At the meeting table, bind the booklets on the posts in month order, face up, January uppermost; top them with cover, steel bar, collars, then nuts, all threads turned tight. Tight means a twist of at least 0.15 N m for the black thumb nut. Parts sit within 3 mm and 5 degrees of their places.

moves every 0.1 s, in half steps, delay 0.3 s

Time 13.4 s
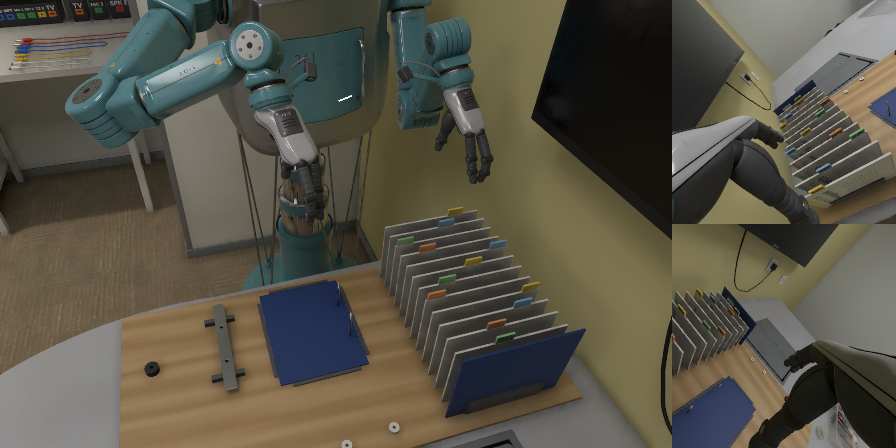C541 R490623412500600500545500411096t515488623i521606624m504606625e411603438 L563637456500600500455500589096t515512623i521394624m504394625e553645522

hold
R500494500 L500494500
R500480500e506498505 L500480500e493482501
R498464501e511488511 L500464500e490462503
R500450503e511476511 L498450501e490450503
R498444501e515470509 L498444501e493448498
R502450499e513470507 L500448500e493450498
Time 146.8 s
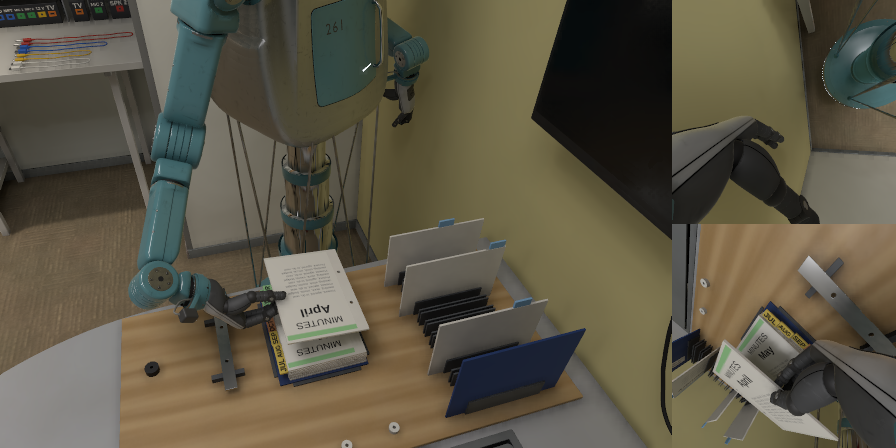C541 R479680406596489528510599504000t515539624i522554625m505554625e431629458 L540676581447559561435426515096t515512623i521394624m504394625e513611614

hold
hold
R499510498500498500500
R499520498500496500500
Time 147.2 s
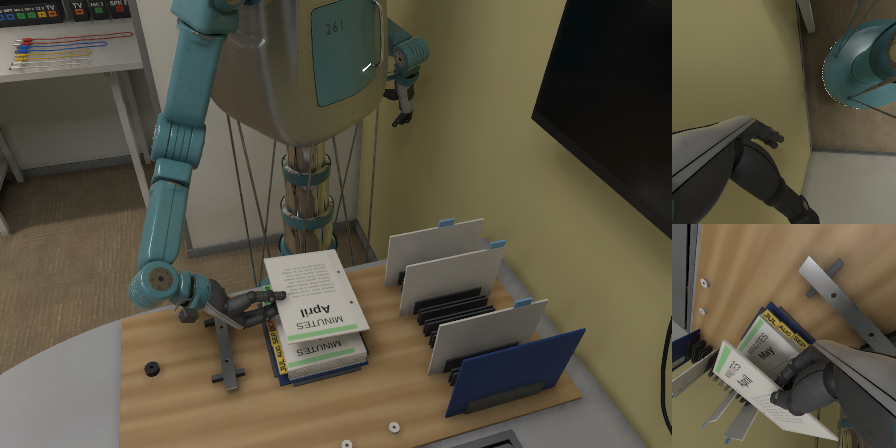C541 R479680406596490528510599504000t515539624i522554625m505554625e431629458 L540676581447559561435426515096t515512623i521394624m504394625e513611614

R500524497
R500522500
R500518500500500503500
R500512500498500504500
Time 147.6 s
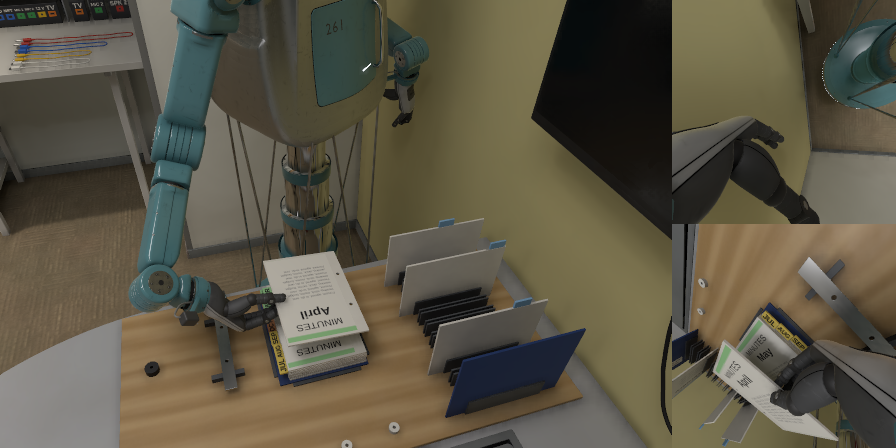C541 R479682406595490529510599504000t515539624i522554625m505554625e431629456 L540676581447559561435426515096t515512623i521394624m504394625e513611614

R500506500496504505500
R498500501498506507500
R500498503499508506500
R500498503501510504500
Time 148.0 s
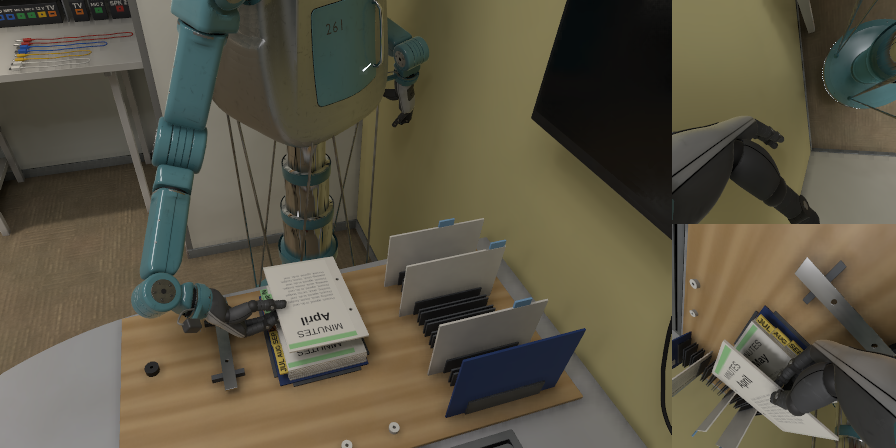C541 R479686406595491529509600504000t515539624i522554625m505554625e432629454 L540676581447559561435426515096t515512623i521394624m504394625e513611614

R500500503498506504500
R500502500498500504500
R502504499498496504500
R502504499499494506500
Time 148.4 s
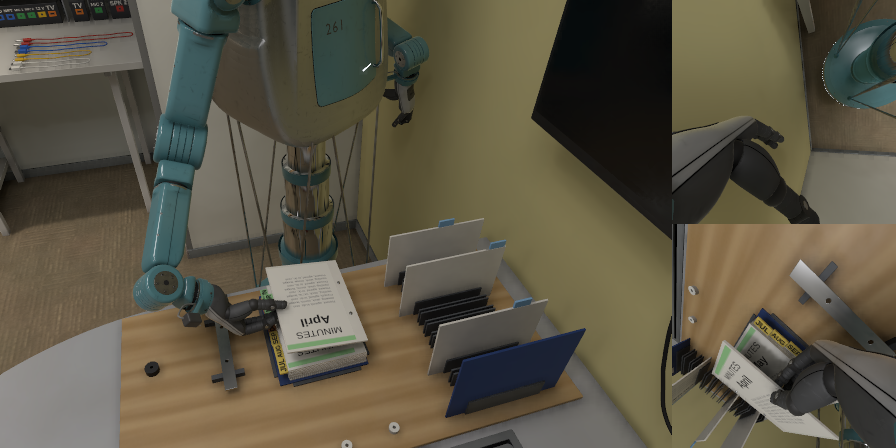C541 R479686406597495525505600502000t515540624i522554625m505554625e431630459 L540676581447559561435426515096t515512623i521394624m504394625e513611614

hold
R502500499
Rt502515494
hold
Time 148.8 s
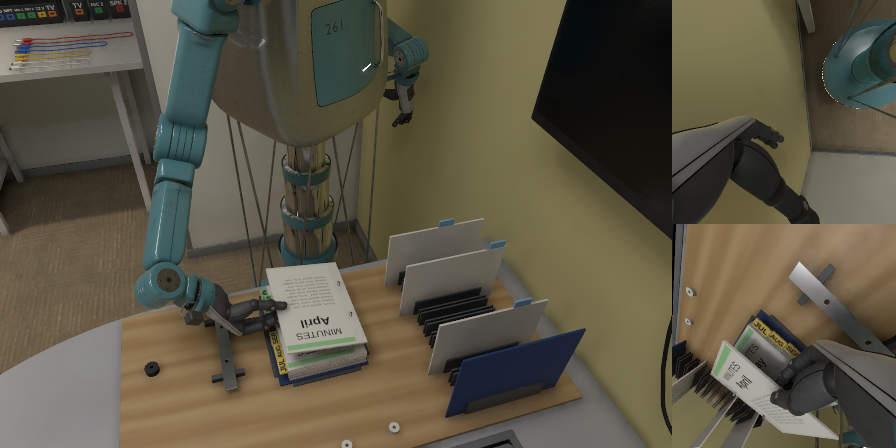C541 R479687406597499526500600501000t515540624i522554625m505554625e431630459 L540676581447559561435426515096t515512623i521394624m504394625e513611614

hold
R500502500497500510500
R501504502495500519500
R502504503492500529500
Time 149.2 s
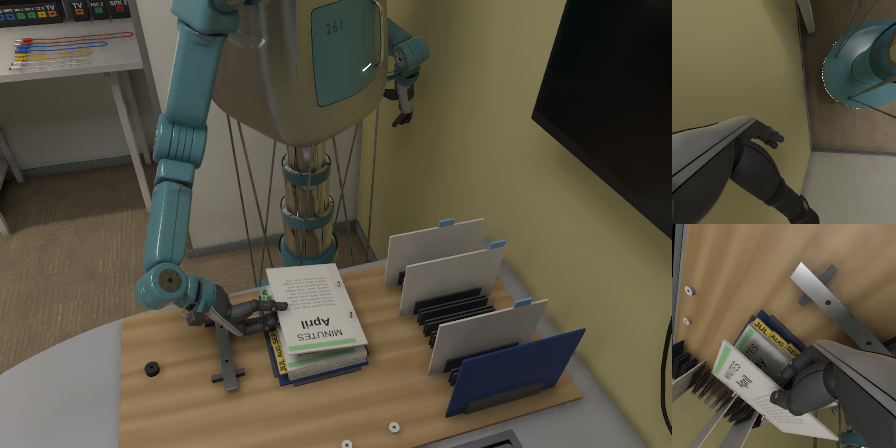C541 R480687406596500526500600501000t516540624i522554625m505554625e431630459 L540676581447559561435426515096t515512623i521394624m504394625e513611614

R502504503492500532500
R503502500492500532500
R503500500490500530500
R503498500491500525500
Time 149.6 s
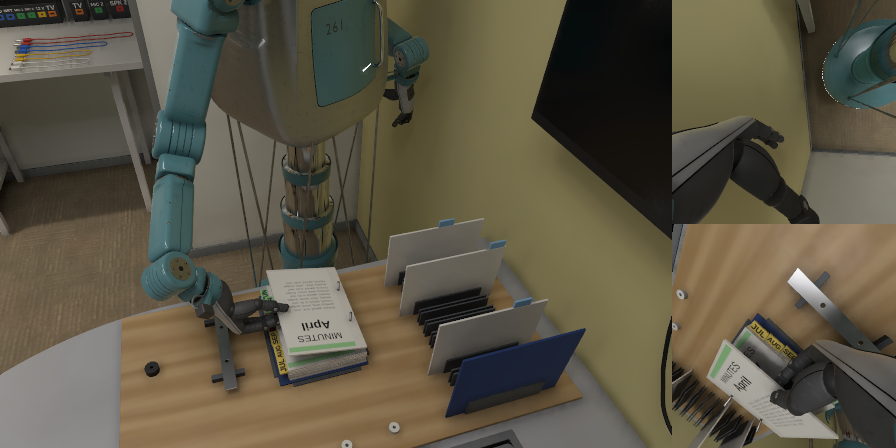C541 R480689406596513526487599498000t516540624i522554625m505554625e430630462 L540676581447559561435426515096t515512623i521394624m504394625e513611614

R501498502493500518500t501511496i499494498m500496499
R500498500497500510500t500504499i500498499m500499499
Rt500499500i500501500m500500499
Rt500499500m500501500
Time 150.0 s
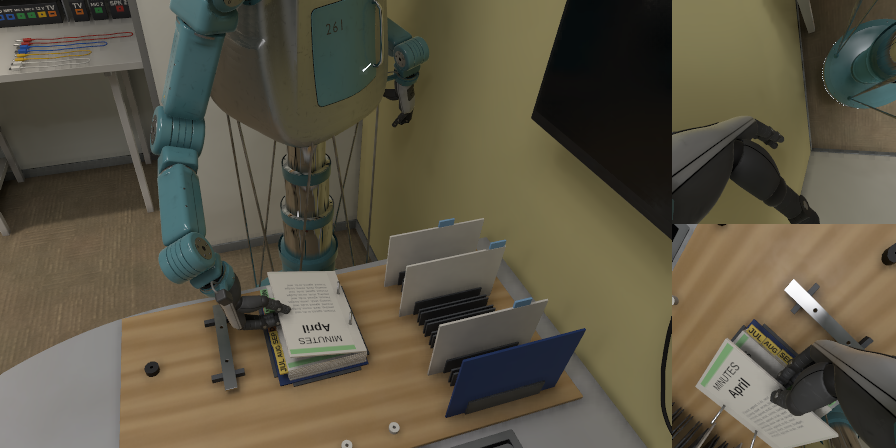C541 R480690406590536524465593490000t516540624i522554625m505555626e428629466 L540676581447559561435426515096t515512623i521394624m504394625e513611614

Rt500498500i500502500m500502500
Rt500498500i500502500m500502500
Rt500497500i500503500m500503500
hold
hold
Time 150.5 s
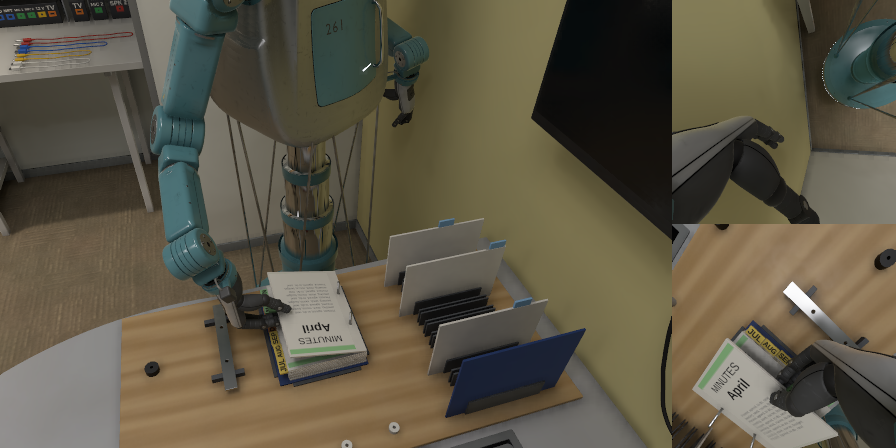C541 R480689406589539524462592490003t515538624i522556625m505557626e428629466 L540676581447559561435426515096t515512623i521394624m504394625e513611614

hold
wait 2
R496500498497500510500
R488500497495500519500
R478500494494500522500
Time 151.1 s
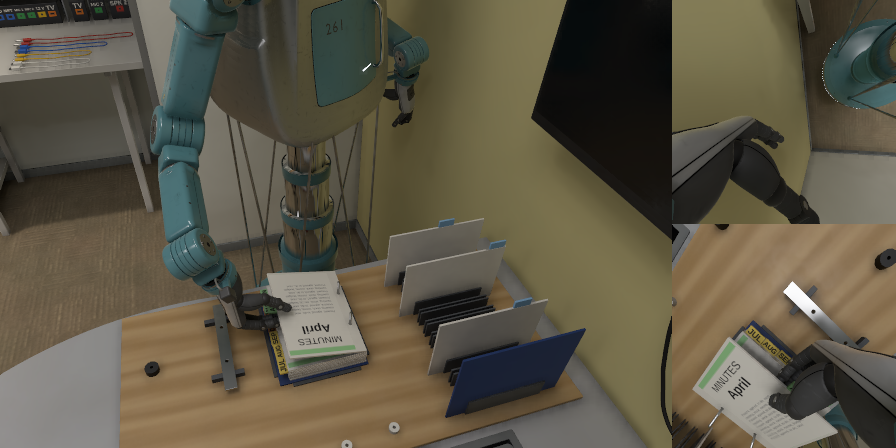C541 R480689406589539524462592490009t515535624i522560626m505560626e428629466 L540676581447559561435426515096t515512623i521394624m504394625e513611614

R467500490495500519500
R457500487495500514500
R455498487495498509500i499499500m499498499
R481486495486492508500
